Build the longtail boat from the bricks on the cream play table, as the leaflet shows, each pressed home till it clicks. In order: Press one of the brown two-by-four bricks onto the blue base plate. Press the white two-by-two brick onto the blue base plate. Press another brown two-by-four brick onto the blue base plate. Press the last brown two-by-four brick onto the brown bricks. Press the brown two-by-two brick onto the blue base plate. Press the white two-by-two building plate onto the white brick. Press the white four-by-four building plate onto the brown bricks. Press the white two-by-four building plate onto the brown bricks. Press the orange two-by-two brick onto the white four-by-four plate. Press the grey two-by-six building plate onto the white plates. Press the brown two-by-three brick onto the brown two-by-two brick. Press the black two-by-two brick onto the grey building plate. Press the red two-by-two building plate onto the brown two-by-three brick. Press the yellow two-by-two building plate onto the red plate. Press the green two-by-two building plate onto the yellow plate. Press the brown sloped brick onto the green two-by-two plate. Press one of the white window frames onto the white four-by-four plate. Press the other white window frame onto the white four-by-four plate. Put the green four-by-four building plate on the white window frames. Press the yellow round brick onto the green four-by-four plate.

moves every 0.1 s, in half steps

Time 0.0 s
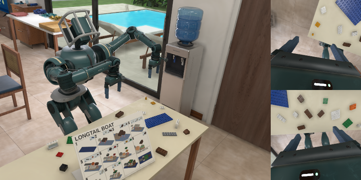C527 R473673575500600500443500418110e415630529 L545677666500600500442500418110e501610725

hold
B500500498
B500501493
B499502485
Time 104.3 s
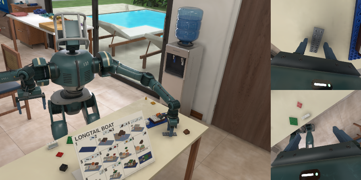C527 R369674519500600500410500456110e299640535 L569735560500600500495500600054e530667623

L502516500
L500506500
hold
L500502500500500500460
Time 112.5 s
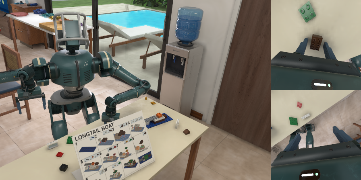C527 R369673519500600500410500456110e299640535 L471735563500600500400500507054e524679616

hold
L500500500500500500460
L500500500500500500460
L500500500500500500464
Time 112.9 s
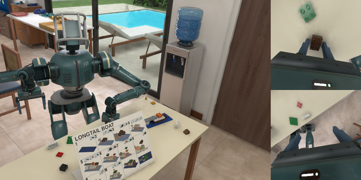C527 R369673519500600500410500456110e299640535 L471735563500600500400500507039e524679616

hold
hold
hold
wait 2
L500476500
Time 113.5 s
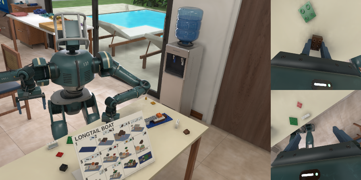C527 R369673519500600500410500456110e299640535 L471735563500600500400500507030e524679616

L502450500
L508436502500502500500
L518438507500506500500
L543454521500512500500
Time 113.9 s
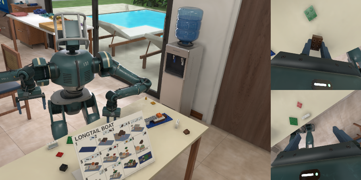C527 R369674519500600500410500456110e299640535 L473723563500600500400500509030e526674617

L569476536502520500500
L587492543502524500500
L598496547500526500500
L598496549500528500500
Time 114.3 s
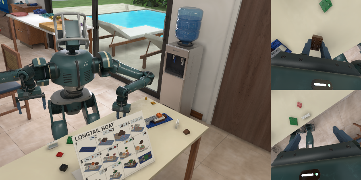C527 R369674519500600500410500456110e299640535 L490720572500600500403500525030e532666634

L600494549500528500500
L598494547500528500500
L598496547500528500500
L600496549500528498500
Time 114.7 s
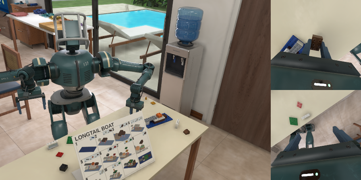C527 R369674519500600500410500456110e299640535 L512719582499600500411500545030e532658654

L598494547500528498500
L600494549500528500500
L598496549502528500500
L598494549500528500500
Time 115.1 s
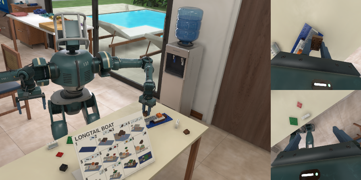C527 R369673519500600500410500456110e299640535 L533718592500600500422500562030e530652666

L600494547500528500500
L600494547500528498500
L598496547500530498500
L592496547500528500500
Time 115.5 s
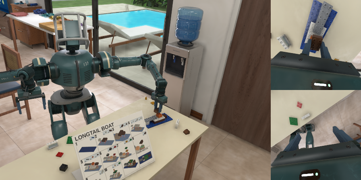C527 R369673519500600500410500456110e299640535 L554717602500600500436500577030e528648671

L579498541500524500500
L557508528500516498500
L530518513500508498500
L512516506
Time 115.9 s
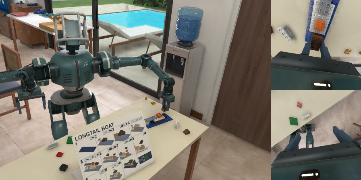C527 R369673519500600500410500456110e299640535 L566718608500600500446500584030e528648671

L504506502
hold
L498500500500502500500
hold
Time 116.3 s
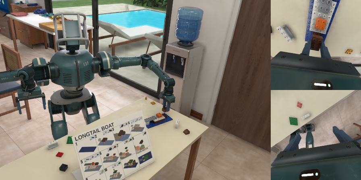C527 R369673519500600500410500456110e299640535 L567719609500600500447500585030e528649671

L500500500
hold
hold
L502516500
L502534502
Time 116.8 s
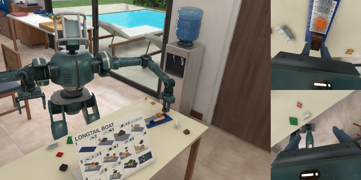C527 R369673519500600500410500456110e299640535 L567721609500600500448500585030e528649671

L502542504
L502538502500498498500
L498526500
L496512498
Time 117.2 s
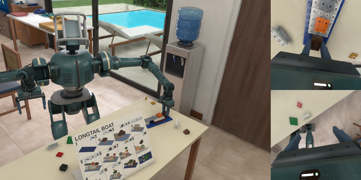C527 R369673519500600500410500456110e299640535 L567728609501600500447501585030e529650670

hold
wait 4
L500506500
L500512500
L500516500
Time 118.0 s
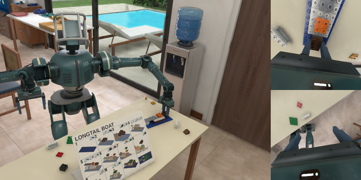C527 R369673519500600500410500456110e299640535 L567728609501600500447501585030e529650670

L500520500
hold
hold
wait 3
L500508500
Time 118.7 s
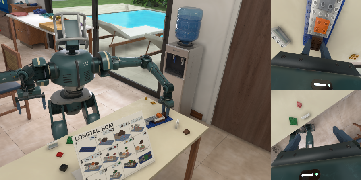C527 R369674519500600500410500456110e299640535 L567729609501600500447501585030e529651669

L500500498500500500511
hold
hold
hold
hold
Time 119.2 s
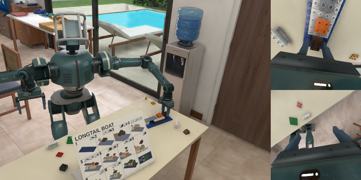C527 R369673519500600500410500456110e299640535 L567729609501600500447501585041e529651669

hold
R512514490500494500460 L500476500
R527532477500486500460 L500452498
R545550461500478500460 L502436486500494500500
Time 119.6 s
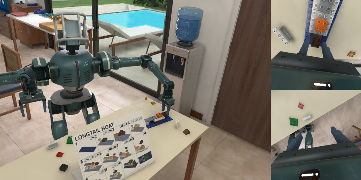C527 R373678516500600500414500450093e301641533 L567723608501600500447501585041e528650670

R554564450500472500460 L501434470500486500500
R562572446500468500465 L498436446500474502500
R564574446500466500500 L498442424500464502500e520516445
R566574444498466500500 L497446414500460500500e522512431
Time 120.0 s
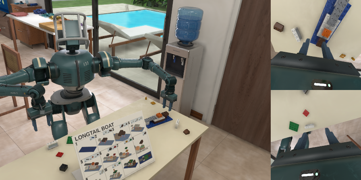C527 R386693504500600501428500431057e312644524 L567709595500600500430500571041e531652664

R564574444498466500500e565516464 L497448418500462500500e518514427
R564572444498466498500 L496460438502470500500e512512440
R566570444498466498500 L499474456502478500500
R564572444498468500500 L499486478500488500500
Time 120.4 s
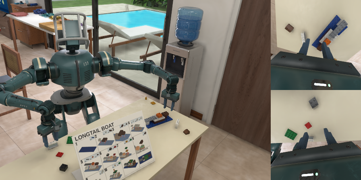C527 R400708493500600501447500415053e327648517 L566701583500600501417500556041e533653651

R564572444498468500500
R564570446498468498500
R558566450500470498500
R541558465498478500500
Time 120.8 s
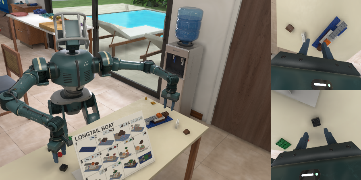C527 R411721483500600501465501406053e344655513 L566701583500600500416500555041e533654650

R525548479498486500500
R512528490
hold
hold
hold
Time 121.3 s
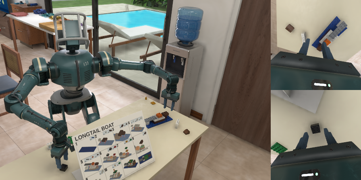C527 R415728480500600500471500404053e349659513 L566701583500600500417500555041e533654650

hold
R502516498
R504532498
R504540500
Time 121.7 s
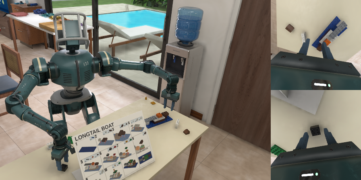C527 R415731480500600500471500404053e350660513 L566701583500600500417500555041e533654650

R502536500
R502522500e508504500
hold
hold
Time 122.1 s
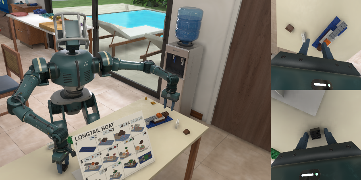C527 R416736480500600500471500404053e352662513 L566701583500600500417500555041e533654650

R500500500500500498460
R500500500500500500460
R498500500500500500460
hold
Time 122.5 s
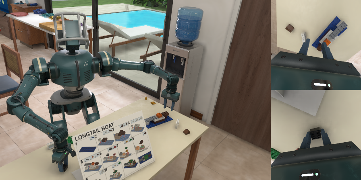C527 R416736480500600500471500404031e352662513 L566701583500600500417500555041e533654650

R500500500
hold
hold
hold
R496478502
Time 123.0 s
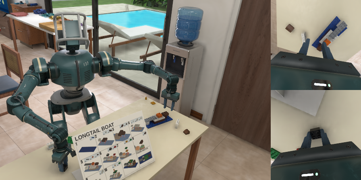C527 R416736480500600500471500404030e351662513 L566701583500600500417500555041e533654650

R490454510
R471446531
R452454554
R436458568
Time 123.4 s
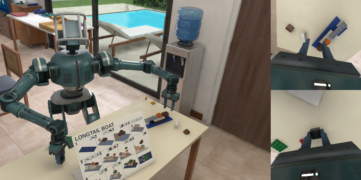C527 R410726486500600499471499404030e341657514 L566701583500600500417500555041e533654650

R430460574e411476519
R438458574e423470521
R454456568e439478520
R491452542e478482507
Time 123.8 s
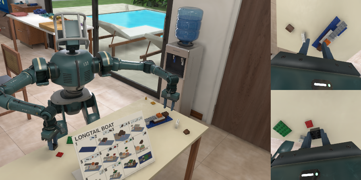C527 R397717501501600499471499404030e324652518 L566701583500600500417500555041e533654650

R527452515
R548460496
R548474486
R530486489
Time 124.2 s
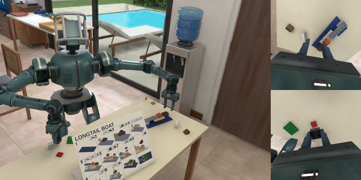C527 R405709502500600500471500404030e331649516 L566701583500600500417500555041e533654650

hold
hold
hold
B500501501
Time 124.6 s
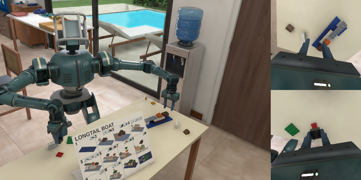C527 R406708501500600500471500404030e332649515 L566701583500600500417500555041e533654650

B499504504
B498507508
B498511513
B497515517
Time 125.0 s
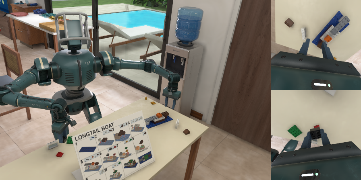C527 R412708504500600500474500403030e337649516 L570701590500600500415500553041e535654655

B496519521
B496522525
B495525529
B494528532
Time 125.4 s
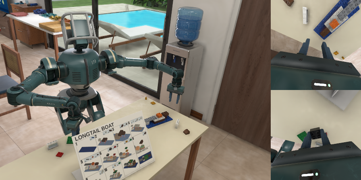C527 R430708511500600500482500402030e353649517 L580701610500600500411500546041e540654671

B494530535
B493532538
B492534540
B492536542
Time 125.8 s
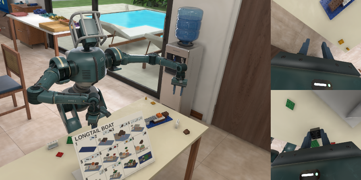C527 R454708525500600500493500400030e376649521 L592701640500600500406500535041e545654695

B492537543
B492538544
B491539545
B491539545
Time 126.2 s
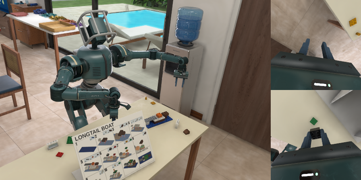C527 R480708544500600500506500400030e403649530 L601701677500600500403500523041e547654724

B492538544
B492538544
B492536543
B492535541
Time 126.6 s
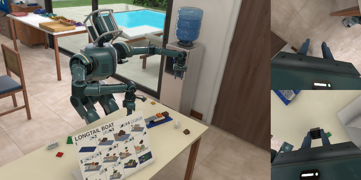C527 R503708566500600500519500402030e428649542 L606701713500600500400500510041e546654754

B492534540
B493532537
B494530534
B495527531
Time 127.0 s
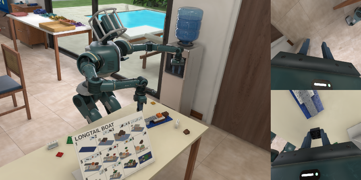C527 R519708586500600500530500405030e448649555 L606701744500600500400500499041e541654779

B495524528
B496521524
B497517520
B497513516
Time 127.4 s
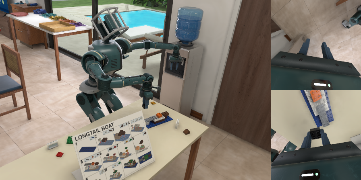C527 R528708599500600500536500407030e461649565 L604701762500600500400500493041e537654794

B498510512
B499506507
hold
hold
